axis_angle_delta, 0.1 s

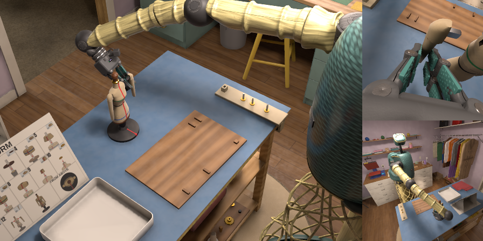R 806 -423 173, -68 25 -69, 42 91 -7, 15. Base. Camera 445 940 1400, 8 -69 -72, -100 -9 -2

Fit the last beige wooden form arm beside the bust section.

position: 0.7 1.4 -0.1; rotation: 0.09 -0.08 -0.99 1.5; gripper: 0.8
base: 0.0 0.0 0.0
